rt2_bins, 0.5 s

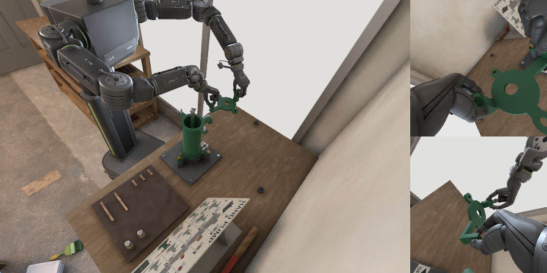R 572 55 220, 31 -17 -94, 48 88 0, 0, tips 13 32 104, 14 49 105, 6 37 53, -8 35 47, -18 35 43. L 649 199 220, 0 0 -100, -88 48 0, 18, tips 13 -24 104, 20 -54 105, 6 -54 105, -9 -35 48, -18 -35 43. Base. Camera 815 -612 839, -23 60 -77, 89 44 7

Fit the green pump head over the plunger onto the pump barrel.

0 127 111 199 128 129 138 255 128 128 128 128 128 128 128 128 128 128 128 128 128 128 128 122 113 199 128 128 138 246 128 128 128 128 128 128 128 128 128 128 128 128 128 128 128 128 128 128
